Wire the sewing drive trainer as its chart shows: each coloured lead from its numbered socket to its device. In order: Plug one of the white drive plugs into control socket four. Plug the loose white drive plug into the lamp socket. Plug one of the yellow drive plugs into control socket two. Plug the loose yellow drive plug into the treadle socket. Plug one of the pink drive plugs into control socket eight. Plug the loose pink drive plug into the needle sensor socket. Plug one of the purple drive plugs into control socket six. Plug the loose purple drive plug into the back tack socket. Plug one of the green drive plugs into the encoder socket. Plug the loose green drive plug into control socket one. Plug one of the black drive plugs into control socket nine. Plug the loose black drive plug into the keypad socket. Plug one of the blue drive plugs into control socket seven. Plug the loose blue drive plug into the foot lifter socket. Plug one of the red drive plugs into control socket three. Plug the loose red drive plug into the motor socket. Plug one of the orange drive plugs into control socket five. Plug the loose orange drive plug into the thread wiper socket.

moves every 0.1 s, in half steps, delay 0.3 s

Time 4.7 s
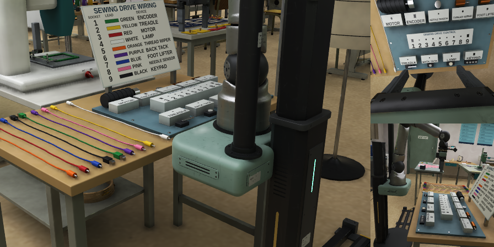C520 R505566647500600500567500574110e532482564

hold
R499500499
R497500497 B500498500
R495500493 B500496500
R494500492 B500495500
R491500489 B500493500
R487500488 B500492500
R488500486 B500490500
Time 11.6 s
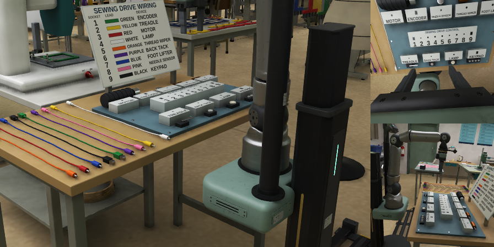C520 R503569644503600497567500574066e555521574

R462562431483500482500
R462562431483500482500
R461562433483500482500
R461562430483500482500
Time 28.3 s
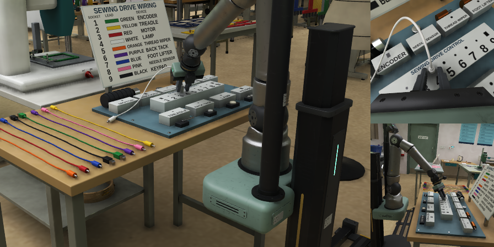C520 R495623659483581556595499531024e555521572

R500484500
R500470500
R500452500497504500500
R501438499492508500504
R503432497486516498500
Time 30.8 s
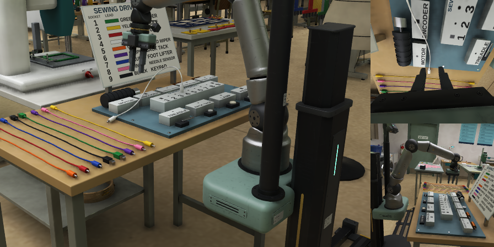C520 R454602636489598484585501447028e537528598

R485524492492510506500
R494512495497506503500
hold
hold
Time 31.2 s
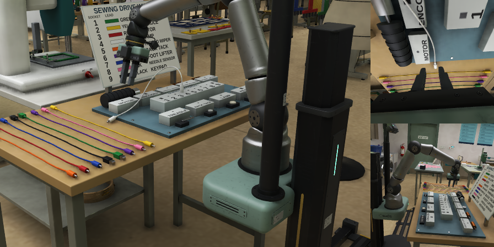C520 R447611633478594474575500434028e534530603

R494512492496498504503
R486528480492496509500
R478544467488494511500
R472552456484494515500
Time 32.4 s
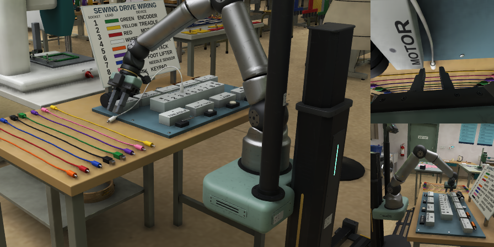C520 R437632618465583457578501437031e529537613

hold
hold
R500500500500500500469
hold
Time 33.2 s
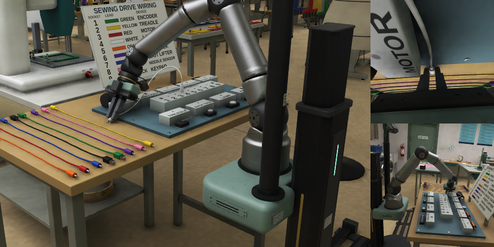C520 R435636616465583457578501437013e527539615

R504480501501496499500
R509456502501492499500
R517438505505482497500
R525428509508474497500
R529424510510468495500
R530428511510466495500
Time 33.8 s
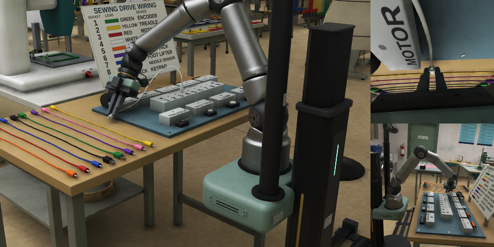C520 R436632616466583456580501440012e529537613

R532432512511466497500
R536434514511466497500
R539442516512466495500
R544450520514466496500
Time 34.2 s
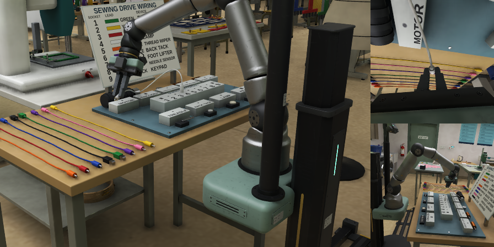C520 R442616618479587456591502460012e532533608

R548458521514466499500
R552466523516468501500
R555474525516468501500
R558480528516468501500
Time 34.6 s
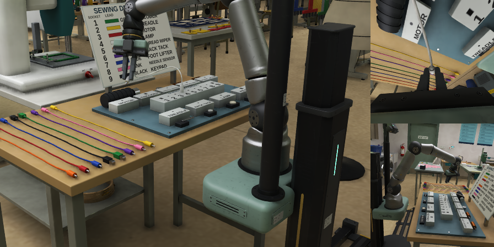C520 R451602622492592462599503485012e535531604

R561488531517468502500
R564492531516468503500
R567494533516468503500
R567498533517468505500
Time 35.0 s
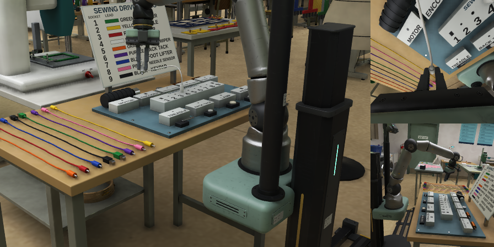C520 R463596627499596472599504511012e541527598

R567498533519468503500
R567498533519468503500
R567500533517468505500
R567498533517468508500
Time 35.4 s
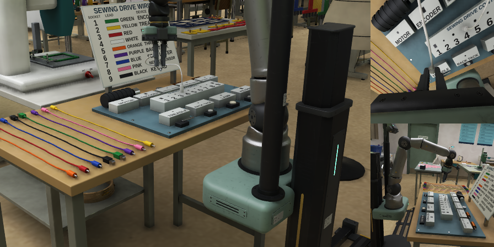C520 R478595635501599484593504535012e548523588

R563498532516470512500
R560498529514472515500
R555498528512472516500
R555496528514472518500
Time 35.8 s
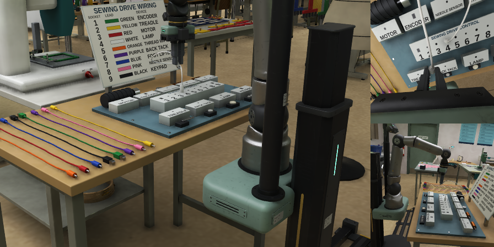C520 R493594642499600498582502558012e553521576

R555496528514472518500e505502461
R555498528514470518500
R555498528514470518500
R555496528512472519500
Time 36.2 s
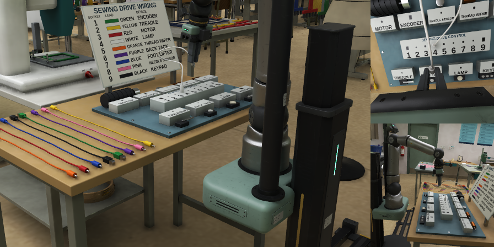C520 R506594649486599507567504574012e556521566

R554498527512472519500
R552502525512472519500
R546506520512472519500
R539512519511470521500
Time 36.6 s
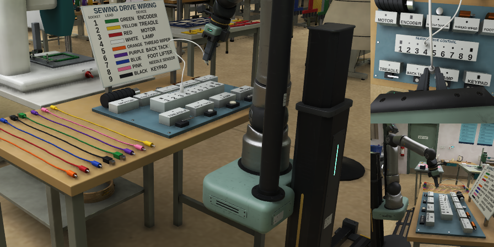C520 R518593655469594512548505587012e558521561

R532520515510470522500
R525530511507472522500
R513540504507474522500
R503550500504474522500
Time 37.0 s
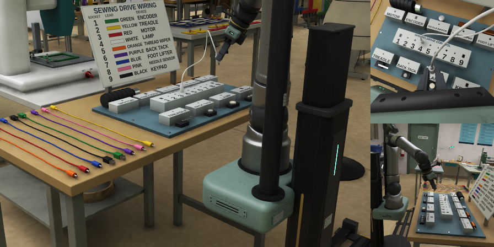C520 R529595660452587511527502596012e559521565

R497556497503474524500
R496560499503476521500
R499562499502486513500
R499562499
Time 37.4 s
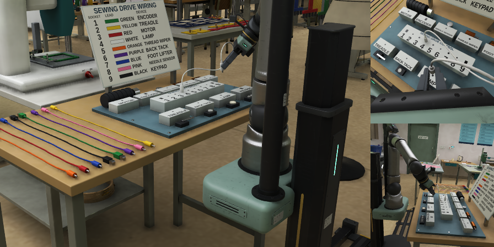C520 R532603661436577504506501600012e560521577

R499546499
R500530500
R500514500
hold
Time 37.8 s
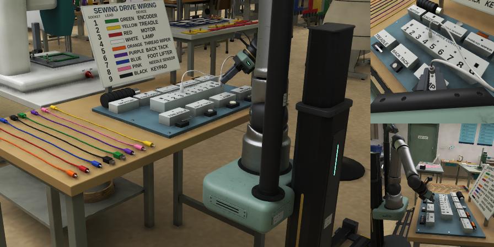C520 R531617661428569497495500600012e561523590

hold
hold
R501508499500498497500
R503516494
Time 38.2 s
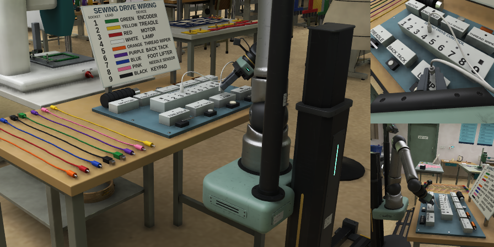C520 R531621661429570497495500600012e561524593

R501518496
R501518499
R501520501
R499522501
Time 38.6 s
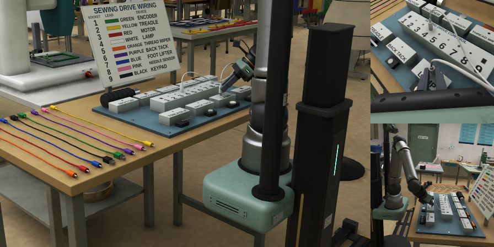C520 R532623660429571496494500600012e561524593

R499526501
R499528501
hold
R500522500500502494500
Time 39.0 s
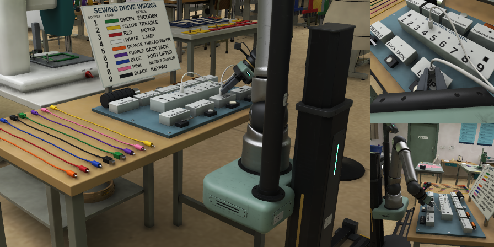C520 R532625660428570496494500600012e561524595

hold
hold
R500510500
R500500500
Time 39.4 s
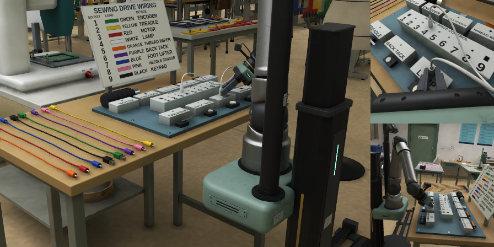C520 R532626660427569497495499600013e561525596

R500498500
R500498500500500497512
hold
hold
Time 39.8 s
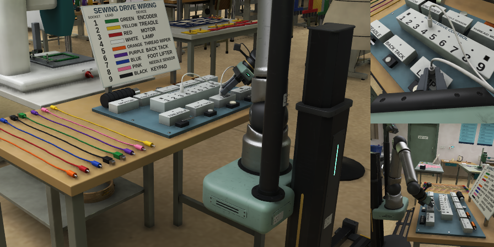C520 R532626660429570497495500600012e561525595

hold
R500498500
R500484500
R500466500
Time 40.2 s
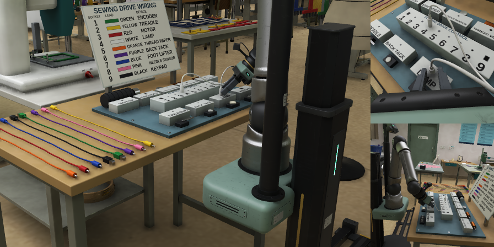C520 R532625660430571497495500600024e561524595

R500446500500502494500
R501432501499504486504
R504420501499508475500
R504418501500510467500
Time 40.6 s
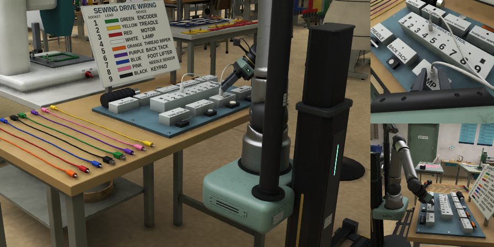C520 R532620660430571497495500600024e561524592

R504418498500510465500
R503422497497512465500
R495430488497512465500
R485440475497512465500
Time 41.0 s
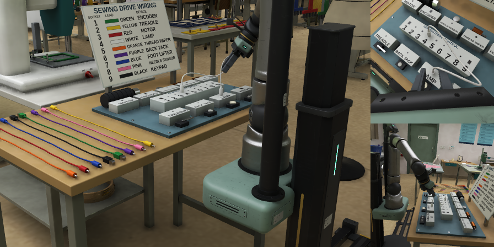C520 R533602660446584500501500600028e560521577

R472454462497514465500
R462470450495514466500e491502465
R448484435493512466500
R438494425493514466500
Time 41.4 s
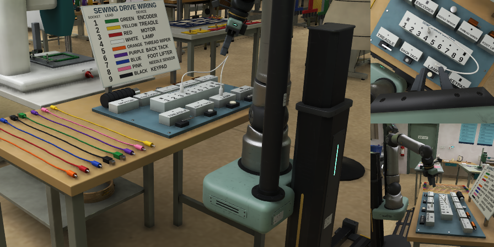C520 R531587656471596502511501599028e560521567

R433500421493514466500
R435502420493514466500
R435500420493514469500
R433498419491514471500
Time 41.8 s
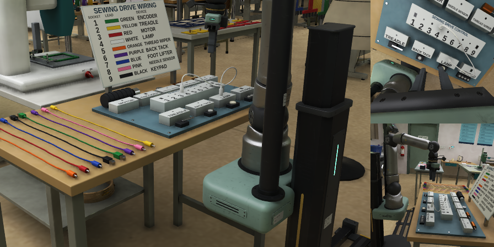C520 R519584641497600500522501598028e558522560

R430500419490514475500
R430500419490514478500
R432500417489514479500
R430504419489516479500
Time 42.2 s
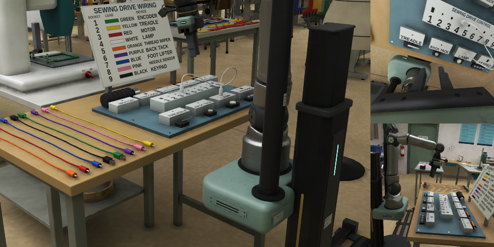C520 R504584623521598493532499595028e556521563

R430514419489516479500
R432526420488516481500
R435542426488516481500e439520580
R440556430489516482500e435526576
